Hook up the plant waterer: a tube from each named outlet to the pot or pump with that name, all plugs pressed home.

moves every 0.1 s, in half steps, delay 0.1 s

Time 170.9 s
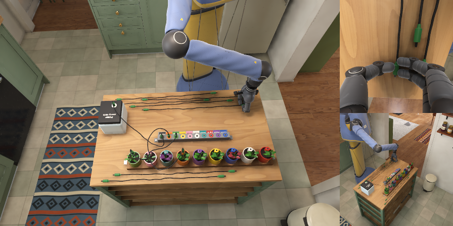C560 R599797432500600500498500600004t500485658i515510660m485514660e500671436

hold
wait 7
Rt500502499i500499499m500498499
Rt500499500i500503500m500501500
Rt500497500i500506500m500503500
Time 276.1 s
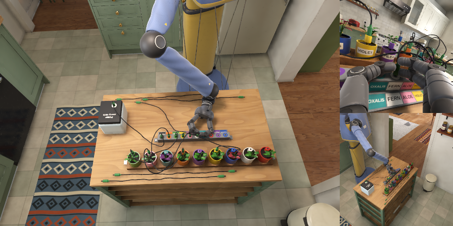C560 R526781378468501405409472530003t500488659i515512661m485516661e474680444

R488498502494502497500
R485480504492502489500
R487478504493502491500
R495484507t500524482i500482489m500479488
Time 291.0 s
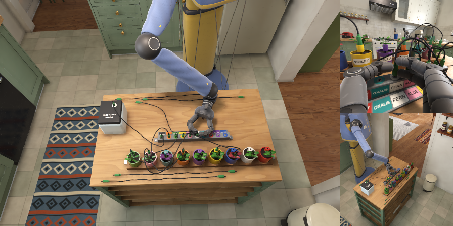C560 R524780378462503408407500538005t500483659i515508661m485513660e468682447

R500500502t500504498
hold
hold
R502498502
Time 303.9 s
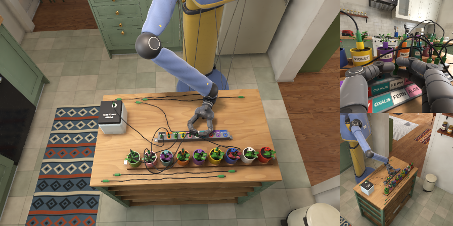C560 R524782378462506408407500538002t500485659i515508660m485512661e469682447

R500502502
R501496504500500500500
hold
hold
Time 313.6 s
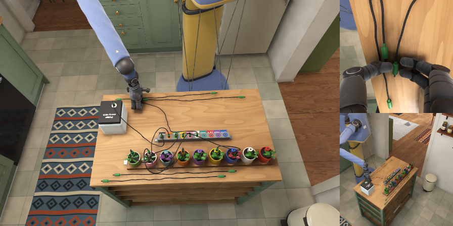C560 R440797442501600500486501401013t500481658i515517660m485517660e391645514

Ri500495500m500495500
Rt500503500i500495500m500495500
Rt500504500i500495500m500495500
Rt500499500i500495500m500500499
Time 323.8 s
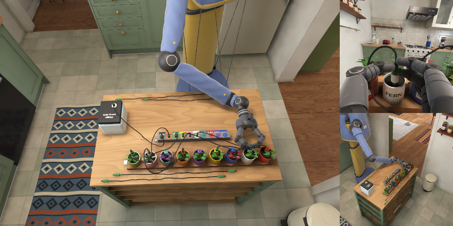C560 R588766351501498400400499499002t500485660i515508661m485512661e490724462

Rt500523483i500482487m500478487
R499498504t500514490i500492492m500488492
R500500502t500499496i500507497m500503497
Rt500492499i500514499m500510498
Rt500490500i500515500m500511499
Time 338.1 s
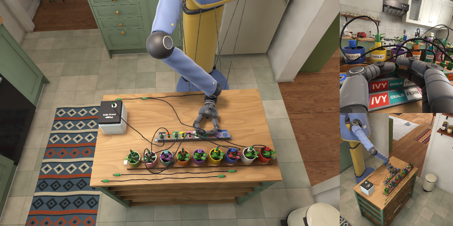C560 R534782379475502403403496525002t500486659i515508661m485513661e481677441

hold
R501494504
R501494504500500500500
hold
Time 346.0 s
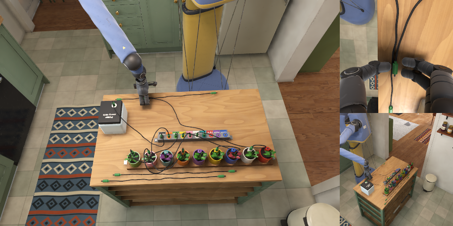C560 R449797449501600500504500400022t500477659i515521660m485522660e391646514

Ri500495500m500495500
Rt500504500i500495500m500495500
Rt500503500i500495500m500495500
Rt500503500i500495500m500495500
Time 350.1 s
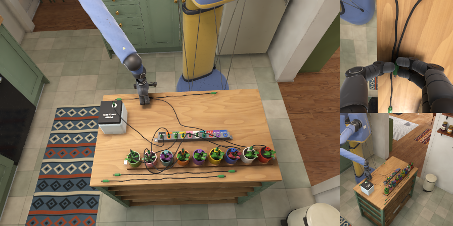C560 R449797449500600500504500400003t500486658i515509660m485513661e390645515

R508424489490504497500
R516410470483506494500
R526408447477508491500e485492548
R533410426475510488500e489498535
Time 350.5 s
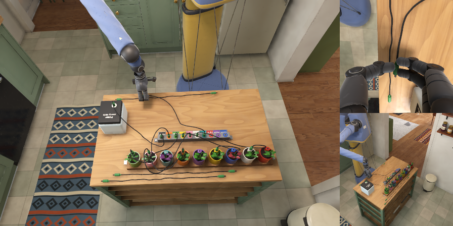C560 R451780445504599490501490400003t500486658i515509660m485513661e386642526

R536416416475512488500e493502521
R536418414473512488500
R536418416471510488500
R536418418471508488500
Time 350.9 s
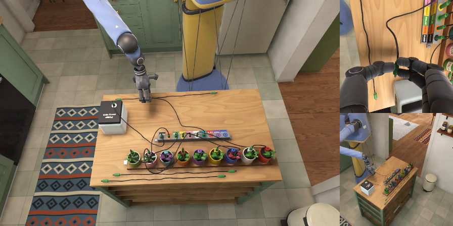C560 R459762425511595471491472405003t500486658i515509660m485513661e385642529

R538416417474510486500
R538418417474510486500
R538420417472508486500
R536420416472508486500
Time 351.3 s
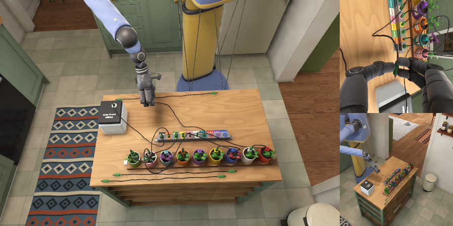C560 R468742403518585450479453414003t500486658i515509660m485513661e385642528

R536420416474510484500
R536420416474510484500
R536420414472508482500
R536422414472510482500
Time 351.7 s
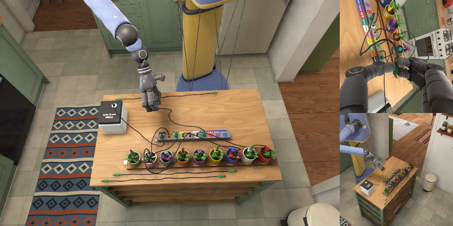C560 R476725384523571434467441426003t500486658i515509660m485513661e387641523

R536420414473512480500
R538422415471510480500
R537426412471512478500
R537430410469514473500
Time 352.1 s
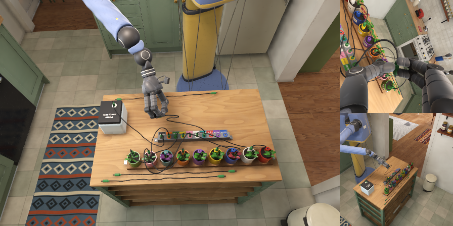C560 R483710366526555421454435440003t500486658i515509660m485513661e390641515

R536440406467516465500
R533462410467520459500
R520512430470522455500
R508562459474524454500e540526431
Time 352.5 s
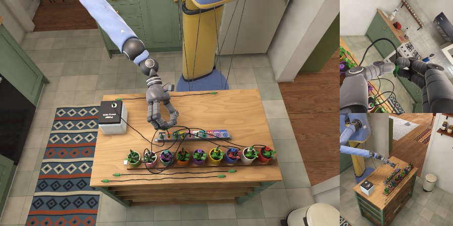C560 R490699345526529408430440461003t500486658i515509660m485513661e397644502

R492598489480524455500e542532435
R484616510486522456500e543546437
R480626525491520460500e542556445
R481626534493518463500e546560446
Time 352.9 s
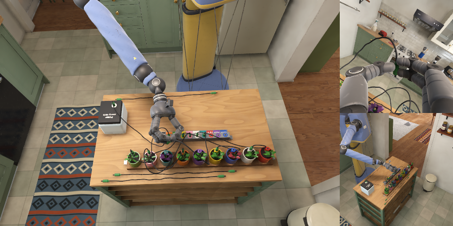C560 R488720342517512402409464480003t500486658i515509660m485513661e405652490

R481626536493518463500e550568448
R483622536495518465500e551574453
R488612531494516471500e555578455
R491594521491512477500e556578459
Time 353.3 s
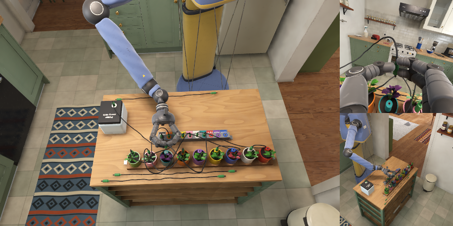C560 R484747348507506400401490492003t500486658i515509660m485513661e415666481

R496572516492510485500
R501548510493508493500
R501522506
R501506504
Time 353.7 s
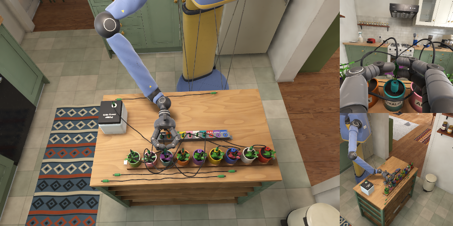C560 R482761350502500400400500498003t500486658i515509660m485513661e422677476

hold
hold
hold
hold
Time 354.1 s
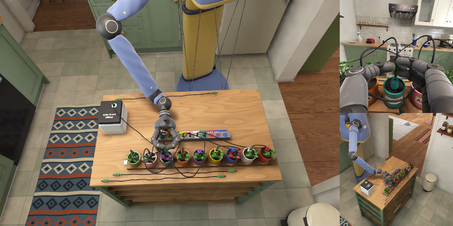C560 R482761350501500400400500499003t500486659i515509660m485513661e422677476

hold
hold
R503502505
R503506505500500502500
R504506503
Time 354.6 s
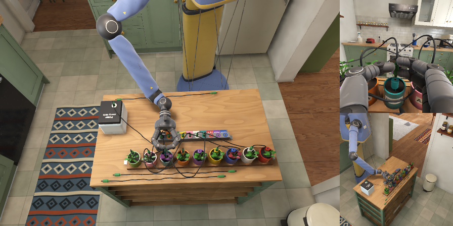C560 R483762350501500400400499499003t500486659i515509660m485513661e423677476

R502506502
R502508502
R502506502
hold
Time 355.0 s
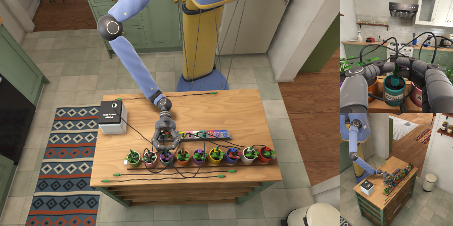C560 R482764350501500400400499499003t500486659i515509660m485513661e423678476

hold
R502504502
R502508502
R502510502
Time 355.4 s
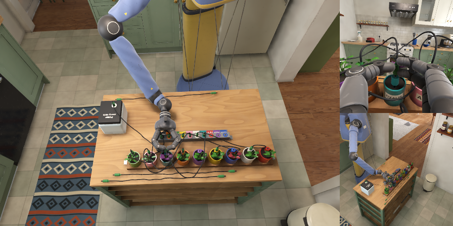C560 R482764350501500400400499499003t500486659i515509660m485513661e423679476

hold
hold
R504516503
R503526505
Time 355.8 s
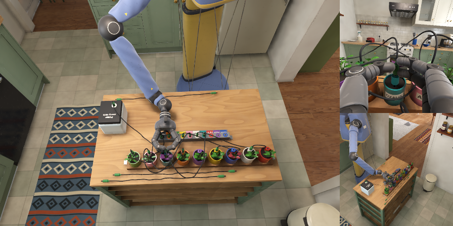C560 R482765350501500400400499499003t500486658i515509660m485513661e424679476

R503528505
R502528502
Rt500523484i500481488m500477487
R502522502
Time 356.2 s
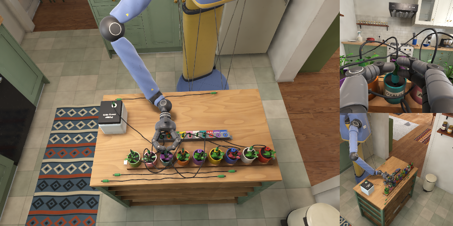C560 R483766350501500400400499499003t500486659i515509660m485513661e425681475

R502512502
R502502502
R502500502
hold
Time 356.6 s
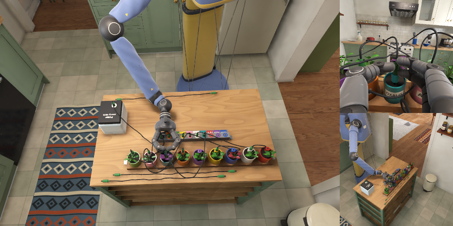C560 R482766350502501400400499498003t500486659i515509660m485513661e424680476

hold
R501494504500500500500
hold
hold
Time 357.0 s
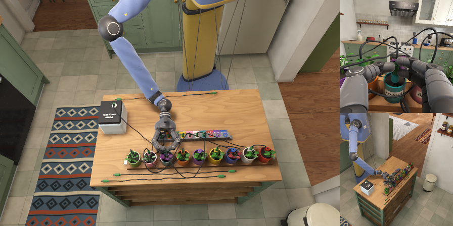C560 R482766350502502400400499498003t500486659i515509661m485513661e423680477

Rt500524483i500480487m500477486
hold
Rt500523483i500481487m500478486
R504498503t500514490i500491492m500487491
R504500503496502501500t500500496i500505497m500501496
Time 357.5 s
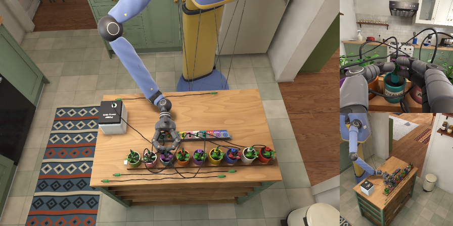C560 R483766351502501400400499498003t500485659i515509661m485512661e423680476

Rt500492499i500513499m500509498
R502500500498500500500t500490500i500514500m500510499
Rt500490502m500510501
Rt500496501i500504501m500504501
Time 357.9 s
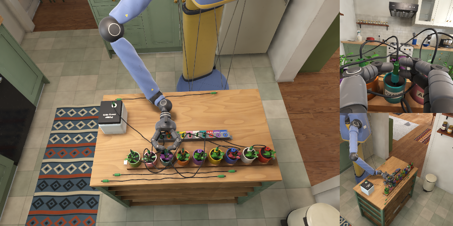C560 R483766350501500400400499499019t500478658i515520660m485520659e424681476

hold
Rt500501500m500499500
hold
R501496504
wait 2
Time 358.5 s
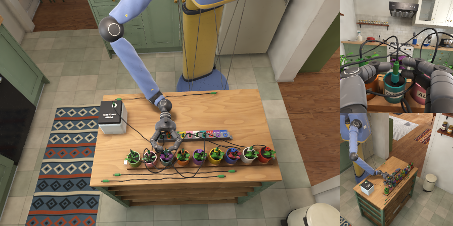C560 R483766351501500400400499499023t500476659i515522660m485522660e424681476

hold
R500492526502498502500
R499486552507496505500
R499472579510490512500
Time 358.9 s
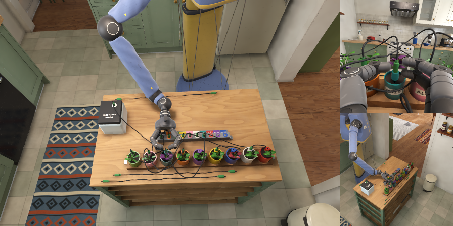C560 R482766356503504400400497497023t500476659i515522660m485522660e420678479

R507462594513484522500e436436550
R521464594512474542500
R537474584512466558500
R544486573509462566500
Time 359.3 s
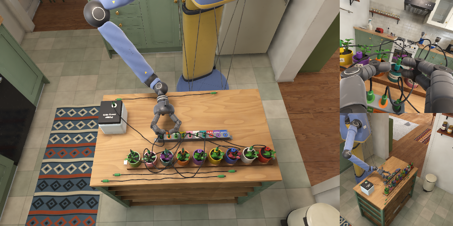C560 R487759375516516403407469480023t500476659i515522660m485522660e406664491

R549494566505460567500
R552500564503456565500
R554502564501454565500
R556504562499452563500
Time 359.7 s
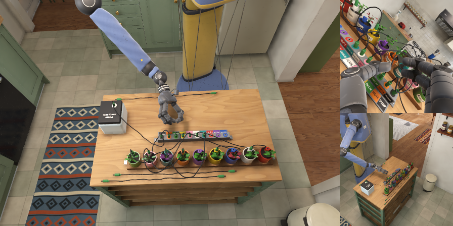C560 R498760389533530411443431456023t500476659i515522660m485522660e399656500

R558506561499450563500
R558508561496448560500
R558512561494446558500
R558512559494444556500
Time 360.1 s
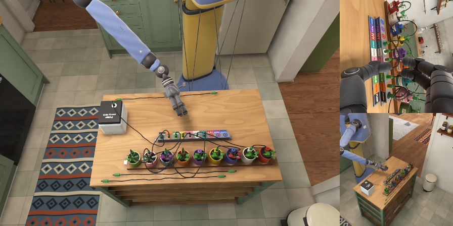C560 R511763402546546424498415448023t500476659i515522660m485522660e396652505

R558512559492442553500
R558514561491440551500e501488494
R554514558489440551500e506488485
R554514558489438549500
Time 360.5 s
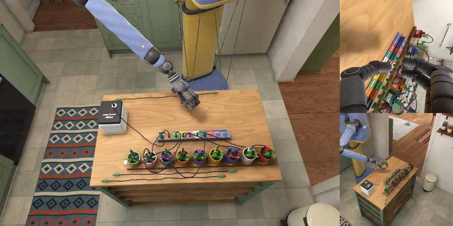C560 R523766415554560441550421465023t500476659i515522660m485522660e396650504

R555514556489436547500
R552514558490434545500
R549514555490434543500
R547516555488434541500
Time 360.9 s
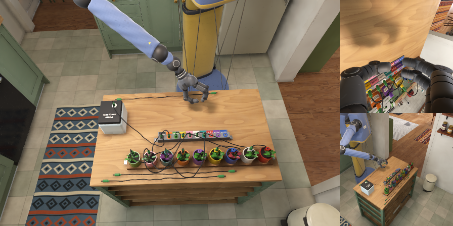C560 R536771430554576464583446511023t500476659i515522660m485522660e400649496

R547514553488432539500e541492437
R545514551489432537500
R542514548489432537500
R539516550489430537500
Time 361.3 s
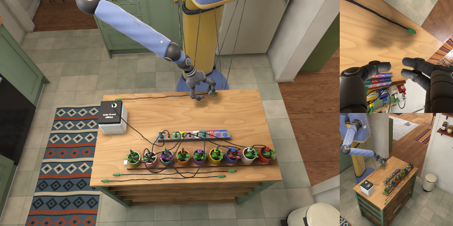C560 R545775441546587482577472557023t500476659i515522660m485522660e410648482

R538516548491430535500e575490416
R534516543491430533500e585484413
R530518543491428535500e595486411
R529520540493430535500e610486409
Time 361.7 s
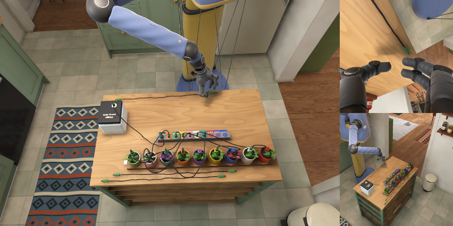C560 R550779450531595494546491588023t500476659i515522660m485522660e428646464

R527520536495432534500e620486412
R522526529495438534500e625490417
R515532520497452532500e621498428
R510532512498468528500
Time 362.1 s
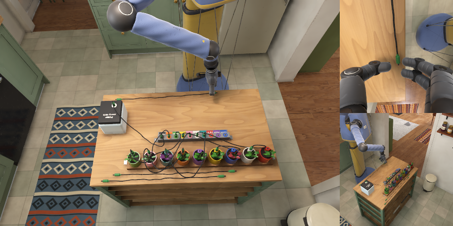C560 R554786456510600500504500600023t500476659i515522660m485522660e454644447

R507530507499482522500e576520462
R503518505500492512500e539520483
Re510512497
hold
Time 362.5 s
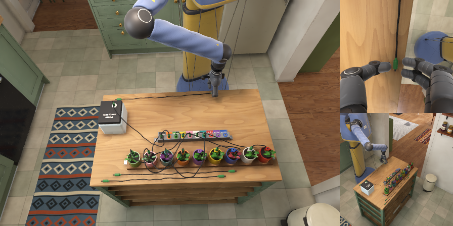C560 R555790456500600500496500600023t500476659i515522660m485522660e464647442

hold
R501510504
R503524505
R501528504
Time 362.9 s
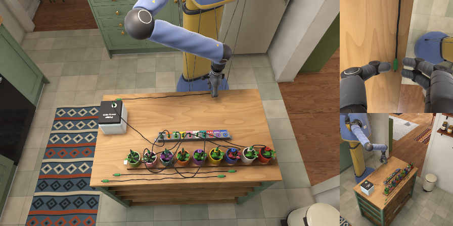C560 R555794457500600500496500600023t500476659i515522660m485522660e465649442

R502524502
R500516502
R500508502
hold
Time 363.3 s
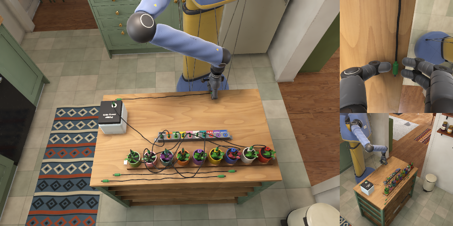C560 R555797457500600500496500600023t500476659i515522660m485522660e466652442

hold
Rt500504500i500496500m500496500
Rt500505500i500495500m500495500
Ri500495500m500495500
Rt500504500i500495500m500495500
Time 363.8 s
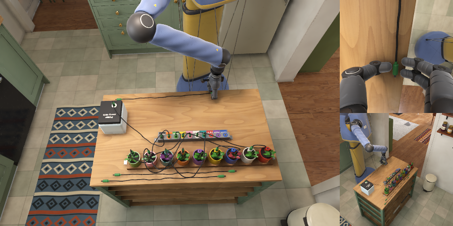C560 R555797457500600500496500600016t500480659i515519660m485519660e466652442

Rt500503500i500495500m500495500
Rt500503500i500495500m500495500
Rt500503500i500495500m500495500
Rt500499500i500495500m500499500
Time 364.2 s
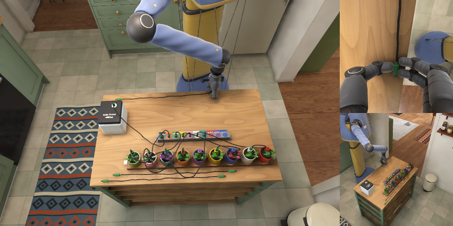C560 R555797457500600500496500600008t500483659i515513660m485514660e466652442

Ri500495500m500501500
Rt500501499i500500499m500499499
Rt500504498i500499499m500496499
R501500504
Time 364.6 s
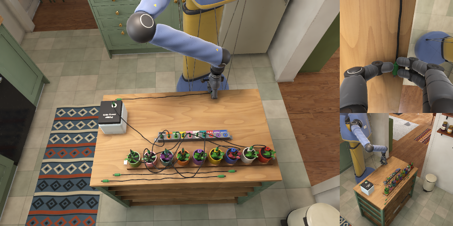C560 R555797457500600500496500600006t500483659i515510660m485513660e466652442

R501502504i500498499
Rt500503499
Rt500504499m500497499
Rt500504498i500497499m500496498
Rt500505498
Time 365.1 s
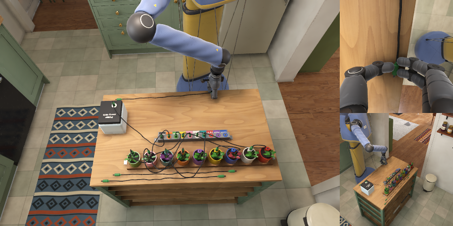C560 R555797457500600500496500600004t500484658i515510660m485512660e466652442

R502498502
hold
Rt500506497i500496498m500495498
hold
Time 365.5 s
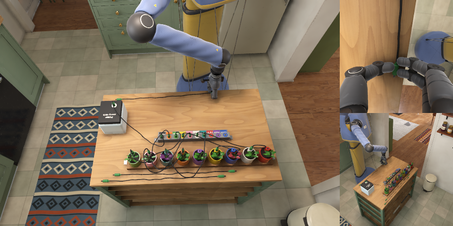C560 R555797457500600500496500600004t500484658i515510660m485512660e466652442

Rt500507496i500495497m500494497
hold
hold
Rt500509496i500494497m500492497
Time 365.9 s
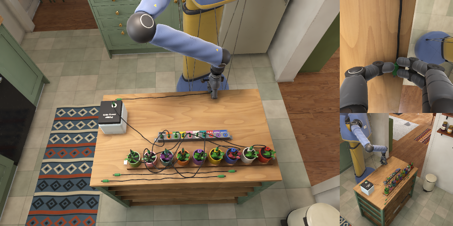C560 R555797457500600500496500600004t500485658i515510660m485512660e466652442

Rt500509495m500492496
Rt500508496i500495497m500494497
Rt500503498i500500499m500498498
Rt500498500i500506500m500503500
Rt500497500i500507500m500505500
Rt500496500i500507500m500505500
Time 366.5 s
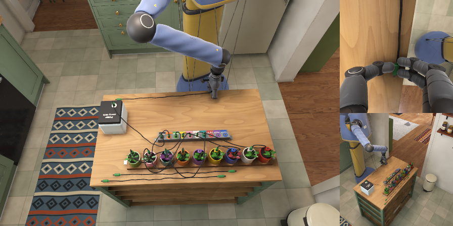C560 R555797457500600500496500600008t500483658i515514659m485514660e466652442

Ri500504501
R502496502t500499500i500501500m500501500
hold
R500496502
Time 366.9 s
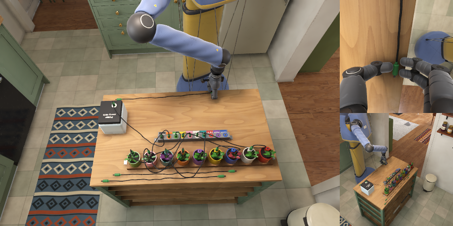C560 R555797457500600500496500600014t500481658i515517660m485517660e466652442

Rt500501500
R499496504t500505500i500495500m500495500
R499496504
Rt500505500m500495500
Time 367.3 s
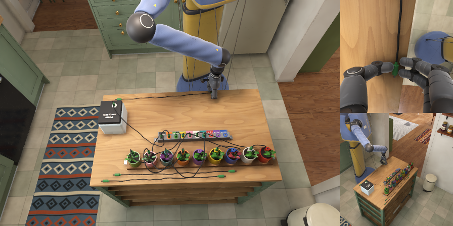C560 R554797457500600500496500600006t500485658i515514660m485514660e465652442

Rt500499500i500495500m500498500
Ri500495500m500501500
hold
Ri500495500m500501500
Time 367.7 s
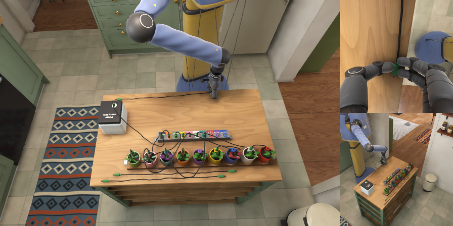C560 R554797457500600500496500600006t500483658i515510660m485514660e465652442

Ri500495500
Rt500505498i500496498m500495498
Rt500515492i500490493m500488494
Rt500522485i500484488m500481489
